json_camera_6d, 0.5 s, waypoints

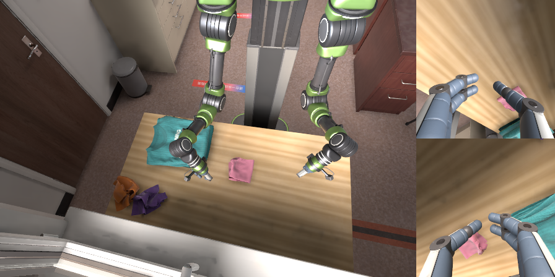R -21 181 1141, 17 50 85, -77 -47 43, 12, tips 0 -15 143, 12 13 145, -12 14 145. L 433 150 1072, -6 41 91, -84 48 -27, 25, tips 0 22 146, 12 -21 146, -12 -20 147. Base. Camera 2022, -11 -44 -89
{"right": {"position": [-0.021, 0.181, 1.141], "rotation": [-0.614, 0.728, -0.304, -0.771, -0.472, 0.428], "gripper": 0.012, "thumb": [0.000, -0.015, 0.143], "index": [0.012, 0.013, 0.145], "middle": [-0.012, 0.014, 0.145]}, "left": {"position": [0.433, 0.150, 1.072], "rotation": [0.546, 0.776, -0.316, -0.835, 0.477, -0.273], "gripper": 0.025, "thumb": [0.000, 0.022, 0.146], "index": [0.012, -0.021, 0.146], "middle": [-0.012, -0.020, 0.147]}, "base": [0.000, 0.000, 0.000]}

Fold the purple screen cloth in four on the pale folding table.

{"right": {"position": [-0.108, 0.191, 1.147], "rotation": [-0.855, 0.486, -0.181, -0.510, -0.722, 0.468], "gripper": 0.021, "thumb": [0.000, -0.020, 0.145], "index": [0.012, 0.018, 0.146], "middle": [-0.012, 0.019, 0.146]}, "left": {"position": [0.432, 0.150, 1.072], "rotation": [0.547, 0.776, -0.315, -0.835, 0.478, -0.272], "gripper": 0.026, "thumb": [0.000, 0.022, 0.145], "index": [0.012, -0.020, 0.146], "middle": [-0.012, -0.020, 0.147]}, "base": [0.000, 0.000, 0.000]}
